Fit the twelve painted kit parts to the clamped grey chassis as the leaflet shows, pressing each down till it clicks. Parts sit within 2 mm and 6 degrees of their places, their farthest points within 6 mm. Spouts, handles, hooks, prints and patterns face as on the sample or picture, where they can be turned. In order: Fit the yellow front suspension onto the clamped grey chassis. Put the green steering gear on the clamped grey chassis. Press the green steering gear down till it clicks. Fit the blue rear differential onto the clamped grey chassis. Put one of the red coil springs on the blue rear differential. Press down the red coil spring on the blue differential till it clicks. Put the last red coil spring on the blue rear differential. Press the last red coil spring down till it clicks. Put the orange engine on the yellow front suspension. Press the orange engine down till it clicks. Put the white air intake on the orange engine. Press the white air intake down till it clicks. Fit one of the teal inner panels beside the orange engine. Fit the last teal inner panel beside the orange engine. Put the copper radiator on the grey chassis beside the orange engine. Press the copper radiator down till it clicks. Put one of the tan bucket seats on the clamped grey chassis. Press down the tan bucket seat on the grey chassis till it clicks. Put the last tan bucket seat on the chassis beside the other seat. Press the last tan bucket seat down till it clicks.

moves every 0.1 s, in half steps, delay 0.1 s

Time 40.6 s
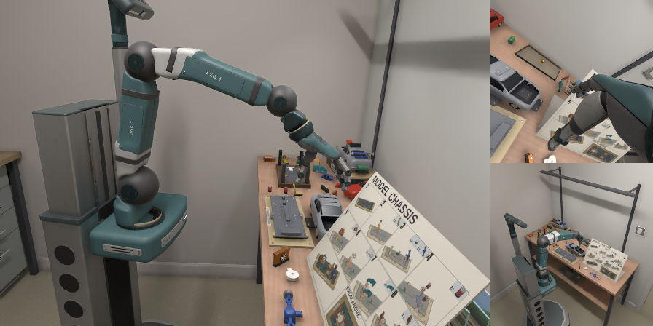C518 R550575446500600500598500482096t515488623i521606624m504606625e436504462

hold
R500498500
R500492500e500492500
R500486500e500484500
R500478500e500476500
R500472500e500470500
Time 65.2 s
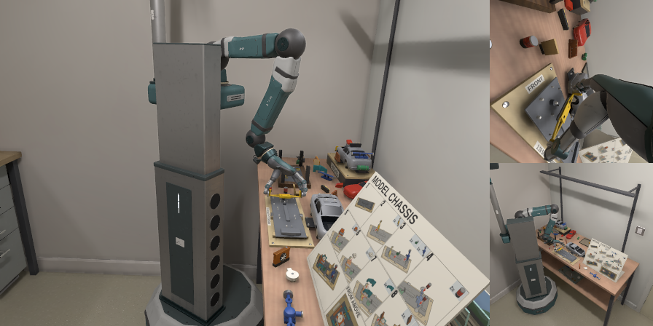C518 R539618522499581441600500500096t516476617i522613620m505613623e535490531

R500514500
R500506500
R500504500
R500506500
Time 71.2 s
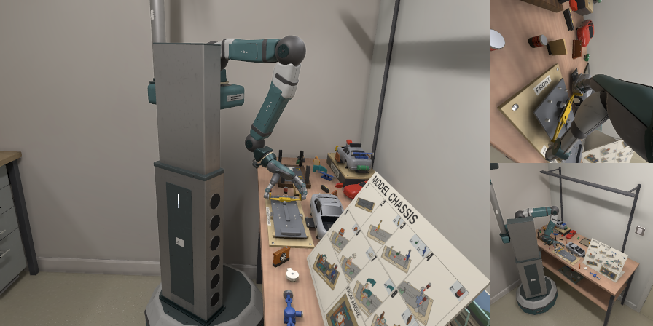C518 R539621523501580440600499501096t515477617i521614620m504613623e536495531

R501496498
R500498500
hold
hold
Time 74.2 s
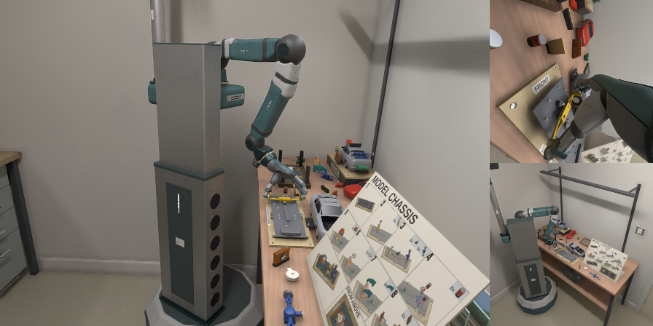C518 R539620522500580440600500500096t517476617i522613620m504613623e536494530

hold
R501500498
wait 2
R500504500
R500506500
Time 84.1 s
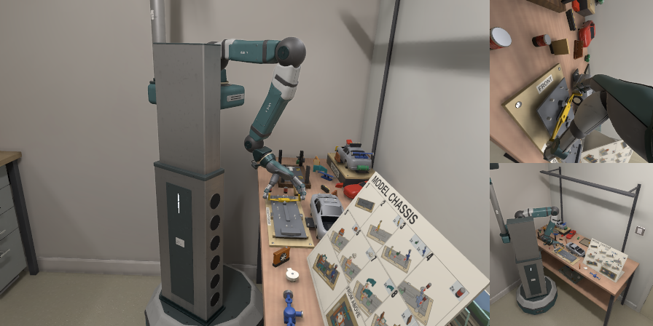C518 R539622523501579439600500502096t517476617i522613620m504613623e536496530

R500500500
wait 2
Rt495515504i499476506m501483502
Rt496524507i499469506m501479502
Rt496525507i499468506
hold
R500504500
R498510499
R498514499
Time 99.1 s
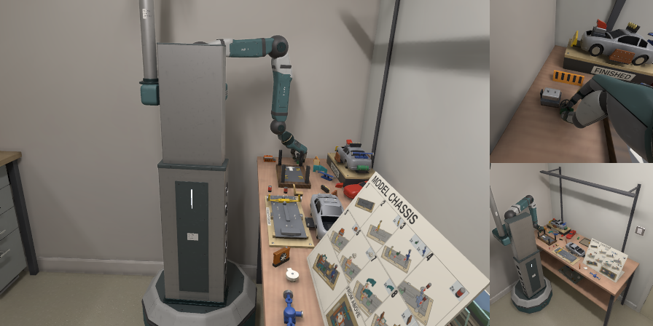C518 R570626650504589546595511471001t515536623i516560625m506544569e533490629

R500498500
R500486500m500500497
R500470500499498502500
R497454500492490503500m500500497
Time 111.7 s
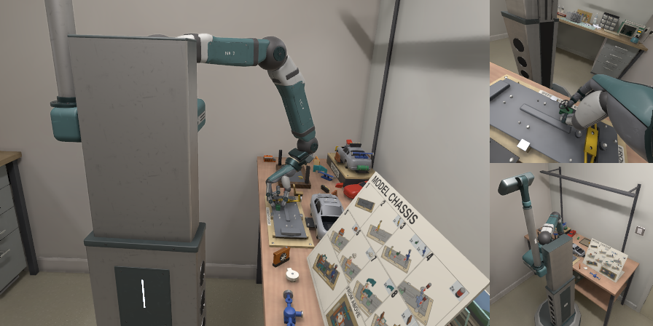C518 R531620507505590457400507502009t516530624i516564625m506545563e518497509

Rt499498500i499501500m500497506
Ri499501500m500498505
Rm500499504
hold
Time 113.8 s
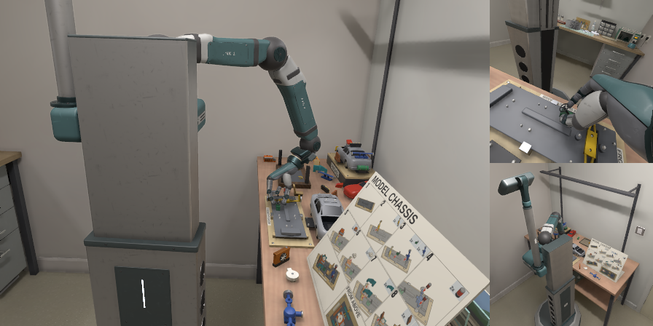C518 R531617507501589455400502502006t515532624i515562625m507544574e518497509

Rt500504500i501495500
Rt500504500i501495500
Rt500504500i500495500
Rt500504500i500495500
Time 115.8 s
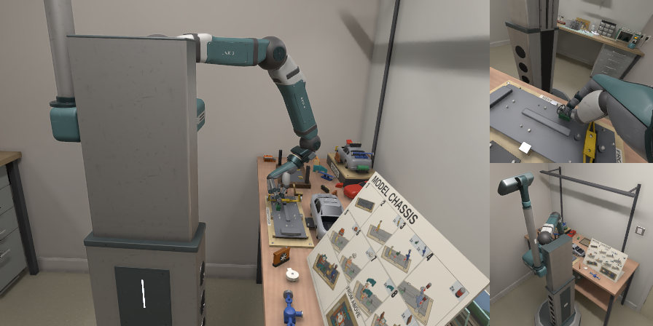C518 R531617507501589455400502502000t509546621i518545624m507544568e518497509

Rt507500501i500499500m500500501
hold
Rt507502500i500498499m500500501
R502522494t507502500i500497499
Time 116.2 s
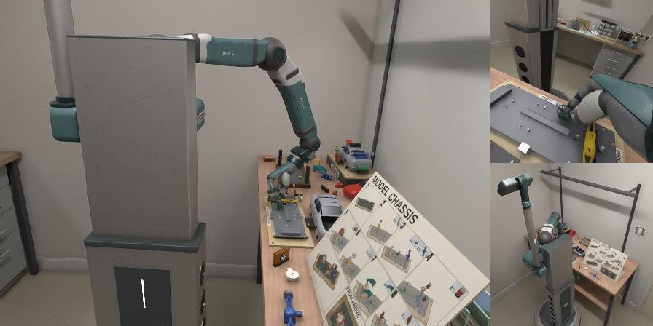C518 R531617507501589455400502501000t508546621i518545623m507544569e518498509

Rt508504499i501496498
Ri501495498
Rt508506498i501494497m500500499
R502524494t507507498i501493497
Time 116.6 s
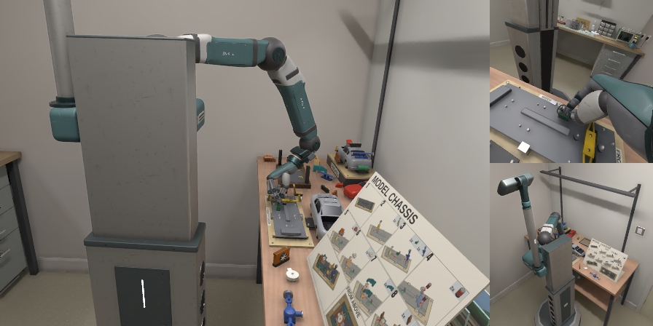C518 R531617507501589455400502501000t509546621i518545623m507544570e518498509

Ri501492496
R502526494t508509497i502491496
Rt508510497i502490495m500500499
Rt508511496i502489495
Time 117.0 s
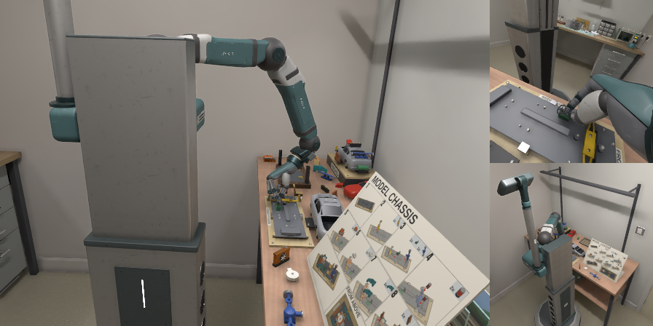C518 R531617507501589455400502502000t508546621i518544623m507544568e518498509

Rt508512496i502488494
Rt508513495m500500499
Rt508513495i502486493
Rt508514494i502485492
Rt508515494i502484492m500500499
Rt508510496i502489494
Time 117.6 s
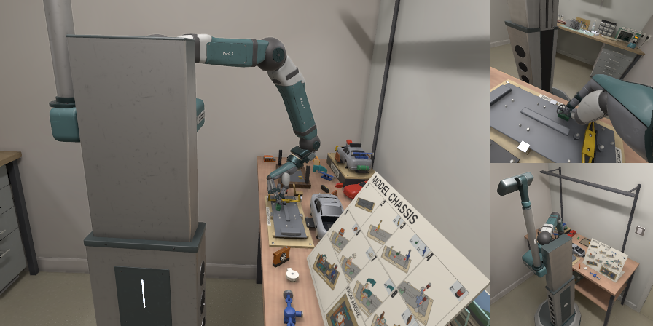C518 R531617507501589455400502501000t509547621i518544623m507544567e518498509

R502528491t508505499i501494497
R502530491t507502500i500498499m500500501
R502532494i501496499m500500502
R502534491t507501500i500497499
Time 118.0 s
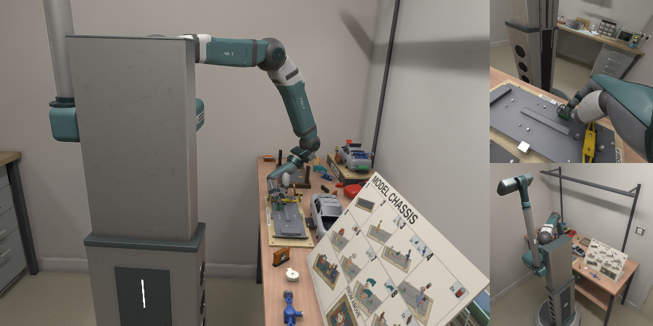C518 R531617507501589455400502502000t509546621i518545623m507544567e518498509

Rt507499501i499500500m500500502
hold
hold
R501524493m500500501
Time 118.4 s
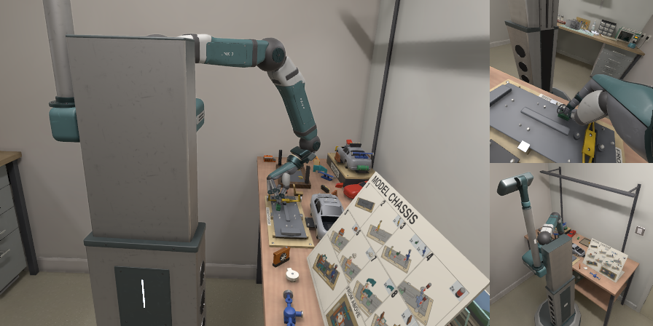C518 R531617507501589455400502501000t509546621i518545623m507544570e518498509

R501514493t507494502i499505501m500500502
R501504493t507486503i498516502m500500503
R500498494t506481503i497522503m500500504
R500498497t506482503i497524502
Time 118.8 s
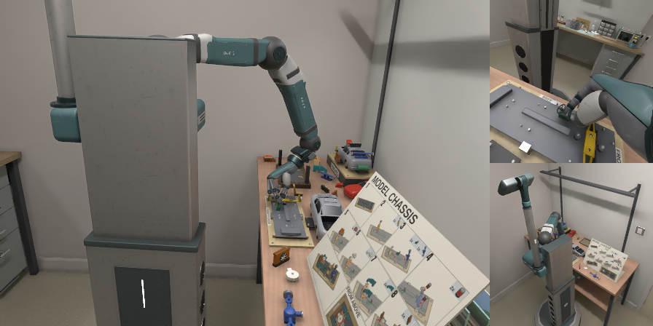C518 R531617507501589455400502502000t509540622i517549624m507544572e518497509

Rt503490501i498520500
Ri499507499
Ri500501500
Ri500498500
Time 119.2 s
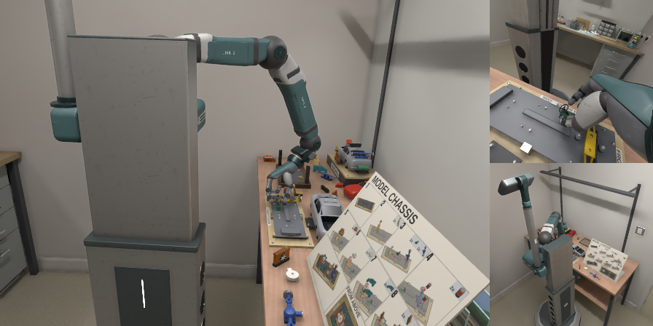C518 R531616507501589455400502502016t515526624i515571625m507544574e518496509

hold
hold
Ri500499500
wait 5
R500504500
R500506500499500502500
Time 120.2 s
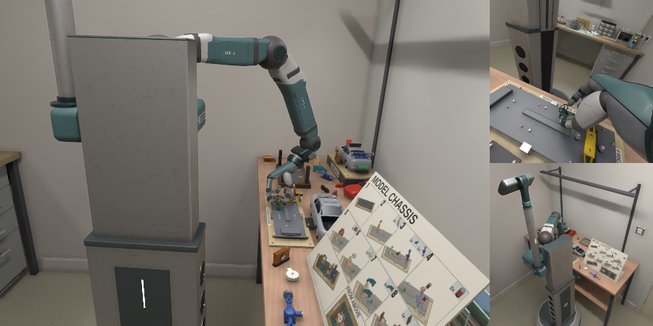C518 R531616507501589455400502502015t515526624i515569625m507544574e518496509

hold
R500502500
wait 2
Rt500504500i500496500
hold
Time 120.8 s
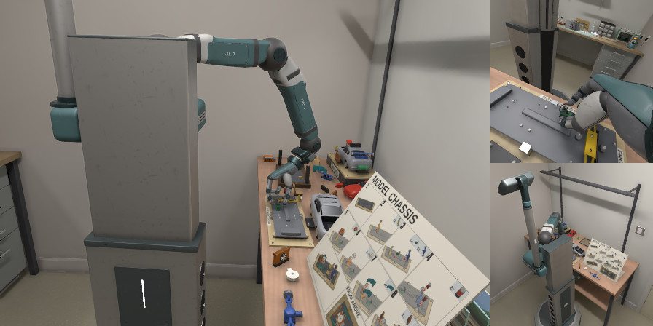C518 R531617507500589455400501502015t515526624i515568625m507544574e518498509

Rt500504500i500496500
Rt500504500i500496500
Ri500496500
Rt500503500i501496500
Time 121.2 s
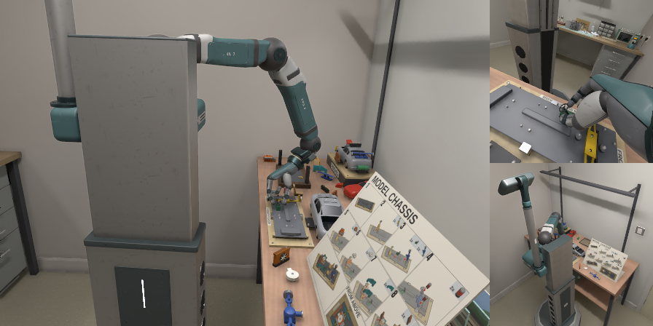C518 R531617507500589455400501502008t515530624i515564625m507544574e518498509

Rt500504500i501496500
Rt500504500i501496500
Rt500504500i500496500
Rt500504500i500496500
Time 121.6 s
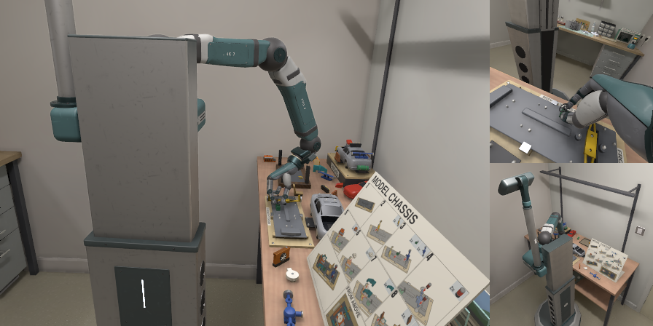C518 R531617507500589455400501502001t515535624i516558625m507544574e518498509

Rt500504500i500496500
Rt500504500i501495500
Rt500504500i501495500
Rt500506498i501493498
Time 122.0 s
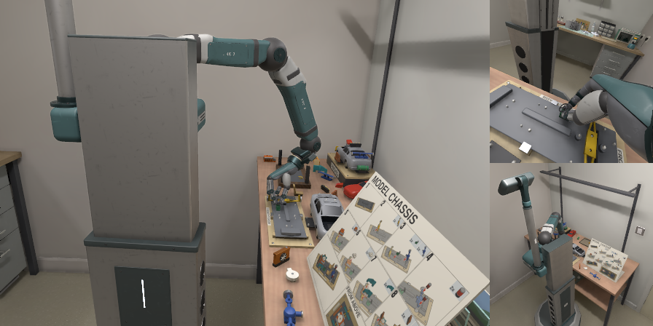C518 R531617507500589455400501502000t515539625i516555626m507544574e518498509

Rt502520491i504480490m500500497
Rt504532483i506469481
Rt505534481i507468479m500500497
Rt505527486i506474485m500500497
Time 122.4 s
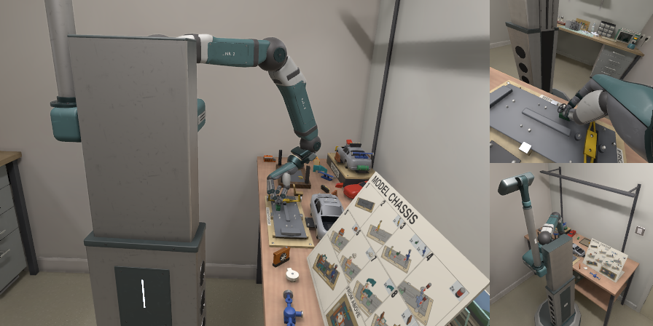C518 R531617507500589455400501502000t514544623i517549624m507544572e518497509

Rt506521490i504478488m500500497
Rt506516493i503483491m500500497
Rt506512496i503486494m500500497
R501506498t505507498i501490496
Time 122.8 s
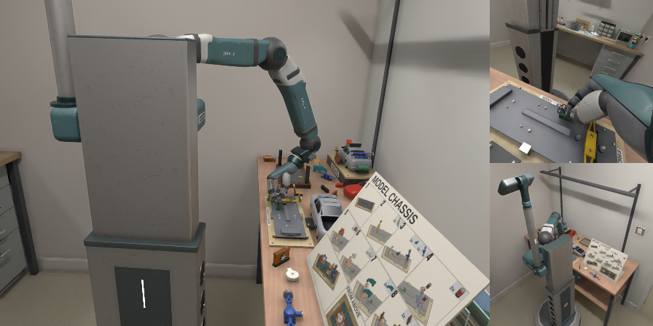C518 R531617507500589454400501502000t511545622i518550624m507544569e518497509

R501512498t505502500i501495498m499500500
R501516498t505501500i501495498m500500502
R500520497m500500503
R498520496
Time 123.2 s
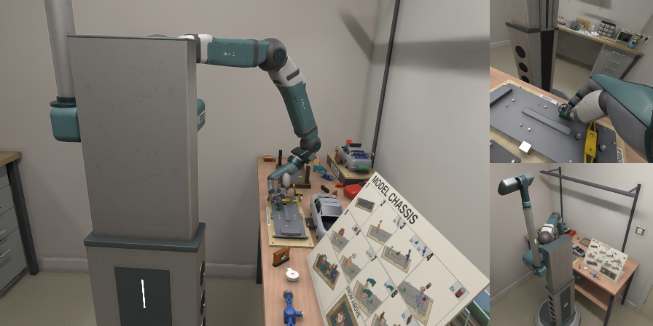C518 R531618507500589455400501502000t512546622i517553625m506544568e518498509

Rm500500502
hold
hold
R498518496
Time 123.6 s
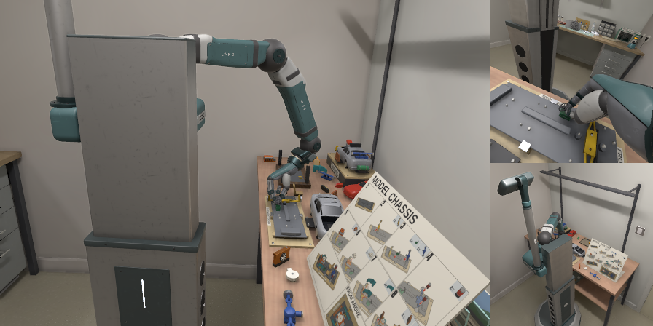C518 R531618507500589455400501502000t512547621i516555626m506544570e518498509

Rt504500501i502490497
Rt504501500i502489496m500500499
R498514496t503499501i501491497m500500499
R497510497t503490503i500499499m500500501
R497504497t503481504i499509500m500500504
R497500497t503478504i499513500m500499504
R498498499t504477503i499513500m500500502
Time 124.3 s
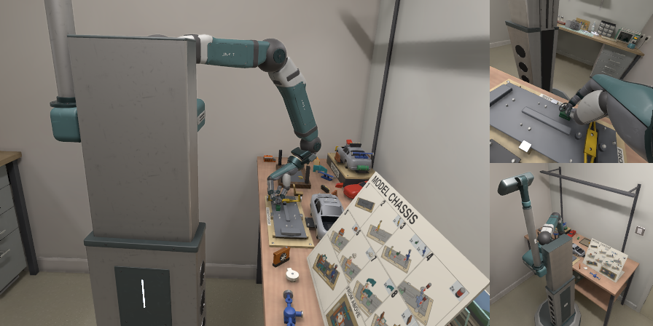C518 R531618507500589455400501502000t513540623i516559625m507544573e518498509

Rt501489501i499506500m500500501
R499498502t500497500
hold
hold
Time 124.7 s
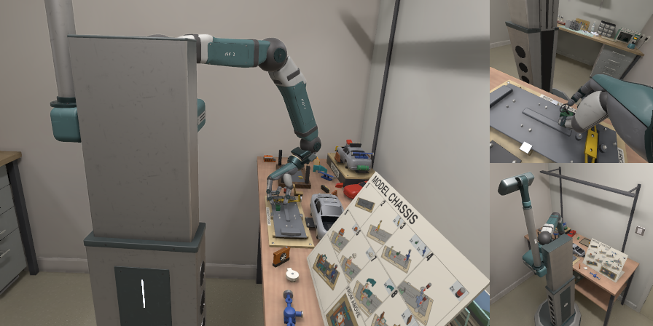C518 R531617507500589455400501502016t515524625i515568626m507543574e518498509

hold
hold
hold
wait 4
R500484500
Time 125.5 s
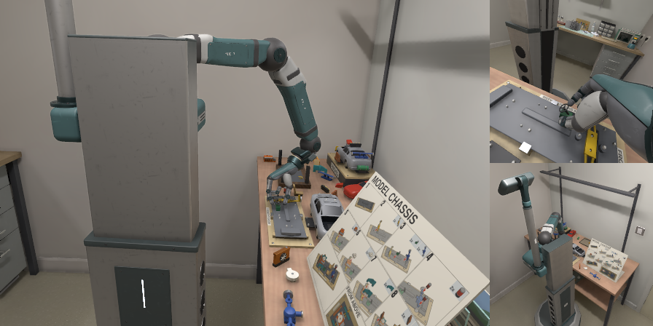C518 R531617507500589455400501502016t515525625i515568626m507543574e518498509

R500468497500502497500
R502462486499510492500
R504462471496520483500
R508472454493534475500
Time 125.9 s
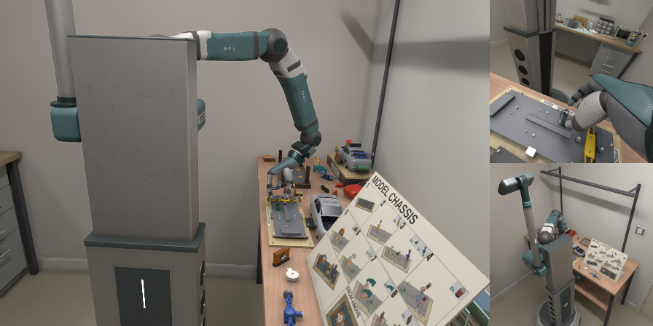C518 R532610504503588453401508509016t515525625i515568626m507543574e518488506

R507484443491544468500
R505490439490550465500
R504490437492552464500
R501492440492552467500
